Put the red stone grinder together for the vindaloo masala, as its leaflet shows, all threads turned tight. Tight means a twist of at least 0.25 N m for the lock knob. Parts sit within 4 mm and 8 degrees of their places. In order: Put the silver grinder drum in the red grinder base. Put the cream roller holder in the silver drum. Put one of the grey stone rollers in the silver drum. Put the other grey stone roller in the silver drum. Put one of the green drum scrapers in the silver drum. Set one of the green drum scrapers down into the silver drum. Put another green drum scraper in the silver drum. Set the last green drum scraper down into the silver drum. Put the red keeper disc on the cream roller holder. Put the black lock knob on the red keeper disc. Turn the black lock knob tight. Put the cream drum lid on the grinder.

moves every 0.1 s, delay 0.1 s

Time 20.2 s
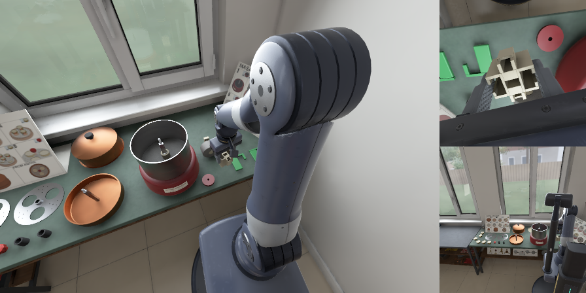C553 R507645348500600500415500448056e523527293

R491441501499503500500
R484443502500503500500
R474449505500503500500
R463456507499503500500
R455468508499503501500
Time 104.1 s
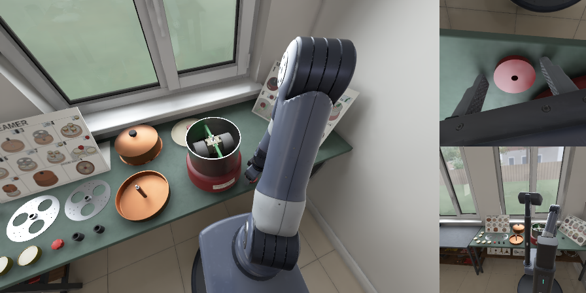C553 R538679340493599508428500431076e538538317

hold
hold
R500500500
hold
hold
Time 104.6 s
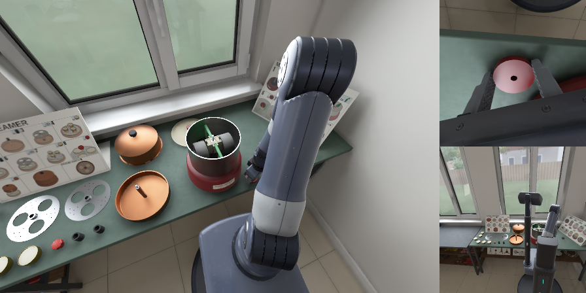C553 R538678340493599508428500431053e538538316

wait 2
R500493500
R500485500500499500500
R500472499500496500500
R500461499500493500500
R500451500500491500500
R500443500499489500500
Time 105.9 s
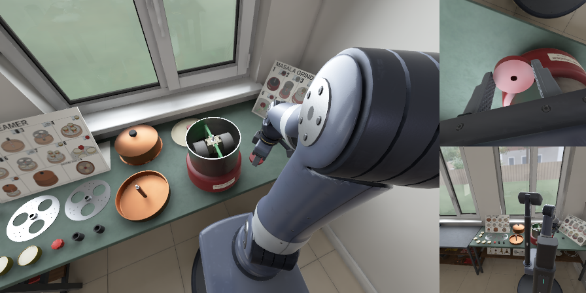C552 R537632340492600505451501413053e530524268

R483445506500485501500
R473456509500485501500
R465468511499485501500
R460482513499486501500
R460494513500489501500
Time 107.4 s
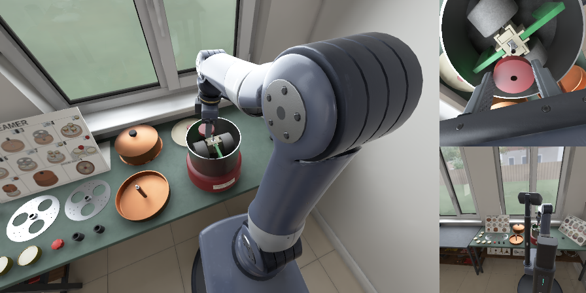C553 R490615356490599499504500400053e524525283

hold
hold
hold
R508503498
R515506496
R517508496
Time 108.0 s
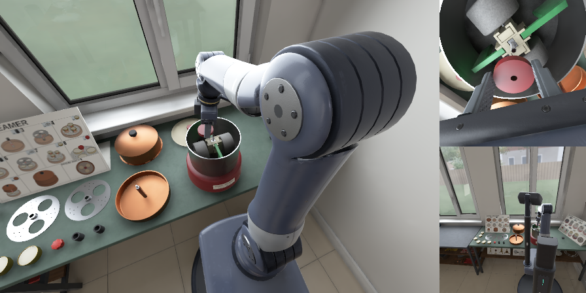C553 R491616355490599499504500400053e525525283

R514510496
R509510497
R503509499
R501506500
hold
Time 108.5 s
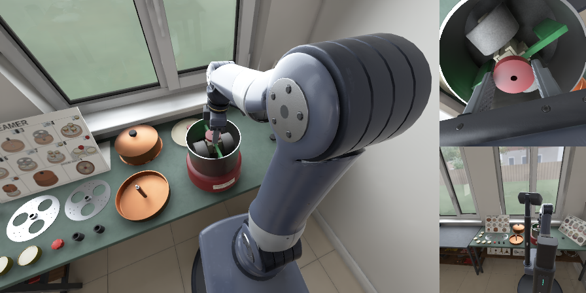C553 R497621354490599499504500400053e526525282

hold
hold
R500504500
R500509500
R501511500
R501508500
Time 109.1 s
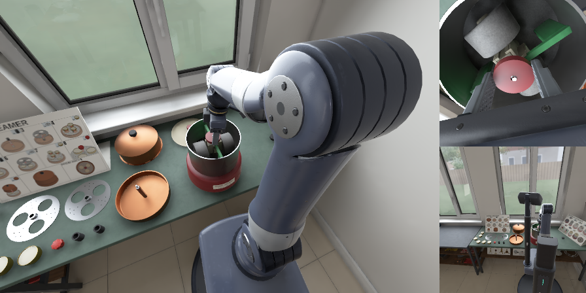C553 R496624354490599499504500400053e525525284

R501504499
hold
R500500500
hold
R501500500500500500515
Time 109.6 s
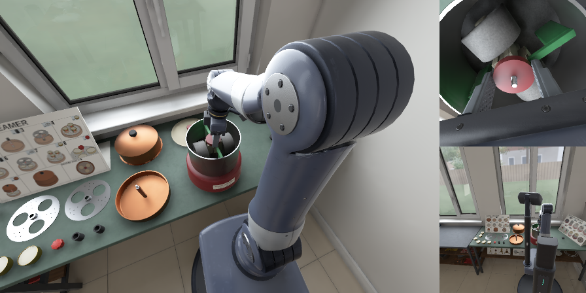C553 R496626354490599499504500400053e525526285

hold
hold
hold
hold
hold
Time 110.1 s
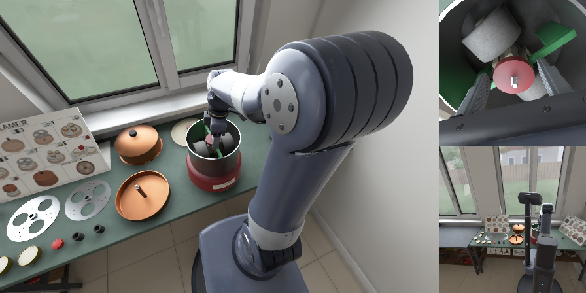C553 R497626354490599499504500400068e525526285

R501492500
R502483500500500500490
R503477500
R504474501500499500500
R510474505500498499500
R519477511
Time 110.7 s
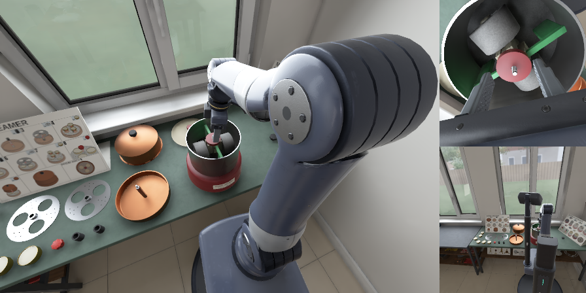C553 R498617354490599499505500400058e526525281

R533487519500498499500
R544499526501497498500
R550509530501497498500
R552517531500498498500
R553522531500498498500
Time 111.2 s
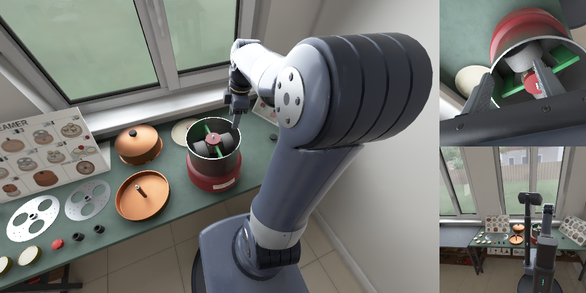C553 R516612365492600500509501400058e528526286

R553523531501498498500
R553523532501498498500
R551524531501497498500
R551527531501497498500
R549530529501498498500
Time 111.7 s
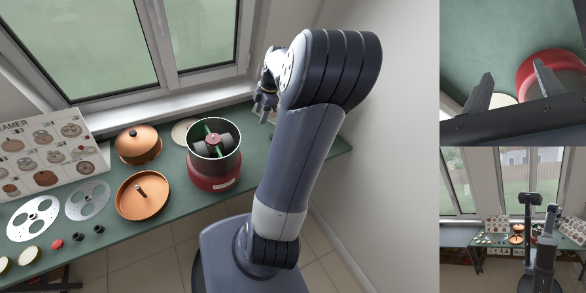C553 R545624382495600499514500401058e536532306

R545536527501498498500
R541542524501497498500
R534550520501497497500
R525554515501498497500
R516553510501498498500
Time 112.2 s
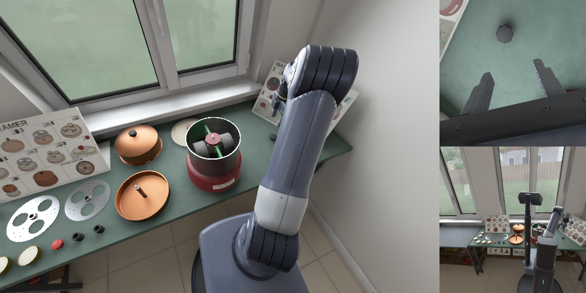C553 R568645395498600499519500402058e547546325

R509548505
R504535502501499499500
R501523500500499499500
R500510500
hold
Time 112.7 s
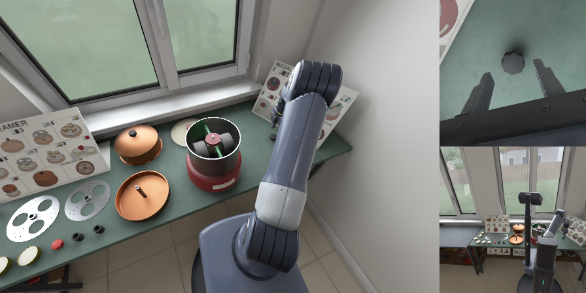C553 R573667398500600500521500402058e552557335

R499499499
hold
R500500499
R500504499
R499510499
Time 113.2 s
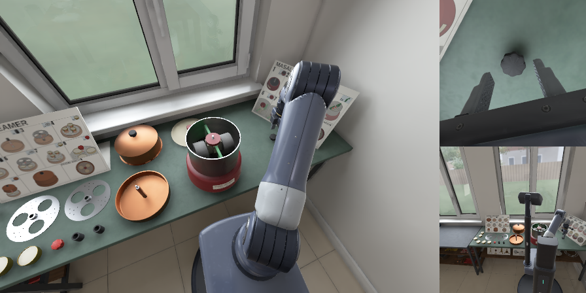C553 R573668398500600500521500402058e552557335

R498515499
R499518499
R499516499
R500510499
R500504499
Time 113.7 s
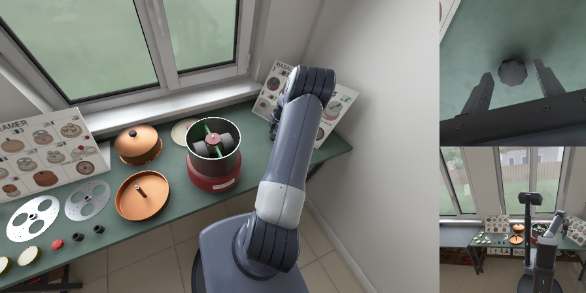C553 R572676398500600499521500402058e552561338

hold
hold
R500499500501500500466
hold
R500500499
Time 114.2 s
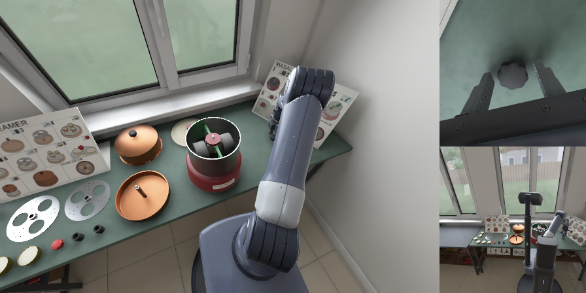C553 R572678398500600500521500402057e553562339

hold
hold
hold
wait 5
R499499498
hold
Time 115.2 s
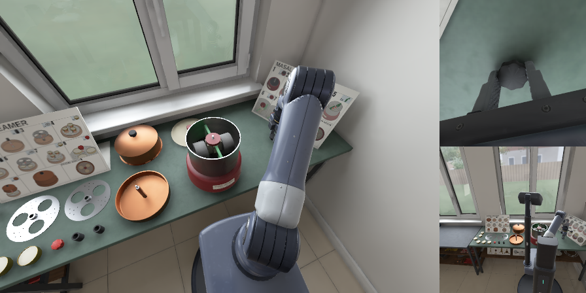C553 R572678398500600500521500402037e553562339

hold
hold
R500492500500499500500
R500482500500498500500
R500467500500494500500
R500455499500489500500
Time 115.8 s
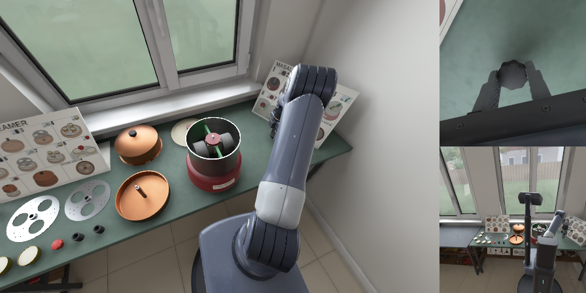C553 R572673398500600500524500403037e552560337

R499445498500485500500
R497439497500482500500
R492436494500480500500
R485439490500479500500
R475445484500478500500
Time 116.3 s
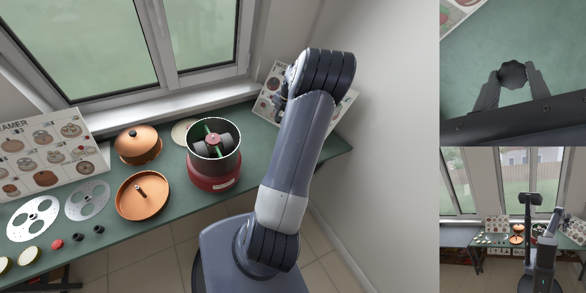C553 R570641396500600501553500415037e548546325

R467451478499478500500
R459460472499479500500
R454470469500479501500
R450478467500480501500
R448484466500482500500
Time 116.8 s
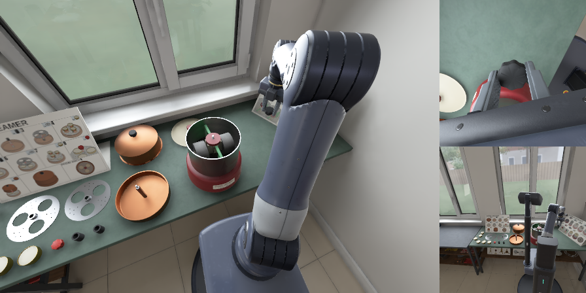C553 R549619383500600501582500443037e537533307

R447487465500483500500
R447487465499483501500
R446487465499482501500
R447488465500482501500
R447491465500482501500
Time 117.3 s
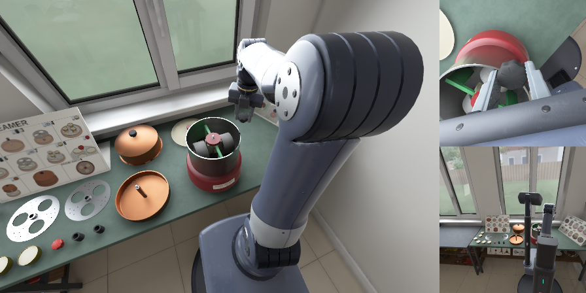C553 R520612365500600500597500474037e529526287

R448494466499481501500
R454501470499481501500
R462508475499483501500
R476513485500488501500
R489514493500493501500
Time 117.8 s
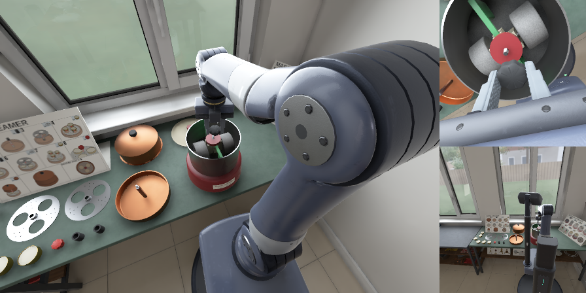C553 R496612349500600500600500508037e527524276

R497509498500496501500
R500503500
R501500501500500500500
hold
R501500501
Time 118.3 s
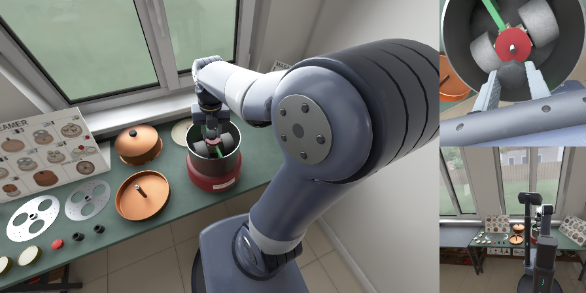C553 R494615348499600500599501513037e526524277

R501502505
R502504510
R503505512500500499500
R503507512
R502508508
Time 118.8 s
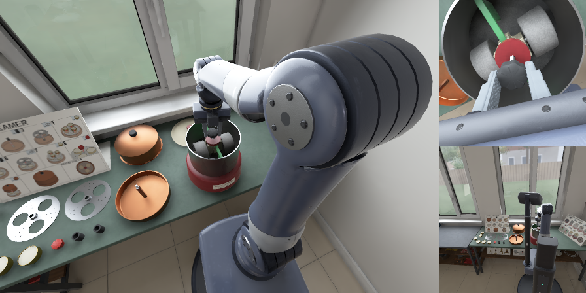C553 R495618353500600500599500513037e525525282

R501508503
R500507500
R500506500
R501504500
hold
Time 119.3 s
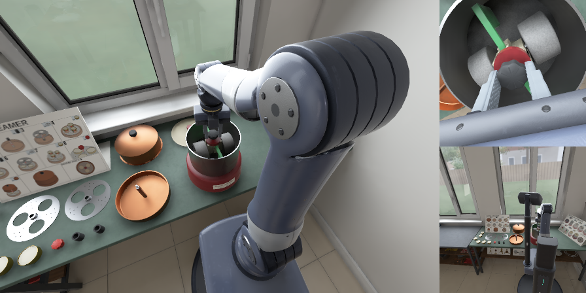C552 R495621354500600500599500513037e524525284

hold
R501501500500523500500
R501502500500546500500
R501502500500555500500
R501502500500555500500
R501502500500556500500
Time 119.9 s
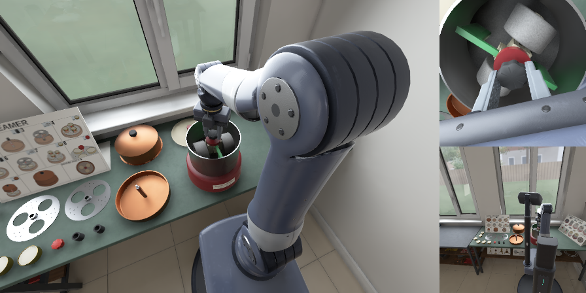C552 R495621354500600500592500460037e524525284

R501501500500556500500
R501501500500555500500
R501501500500556500500
R501501500500556500500
R501501500500555500500
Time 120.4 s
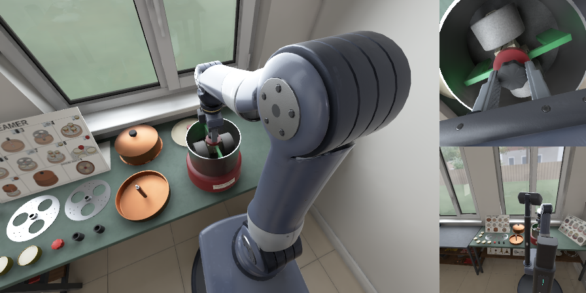C553 R495621354500600500502500400037e524525284

R501502500500555501500
R501502500500556501500
R501502500500556500500
R501502500500555500500
R501502500500555501500
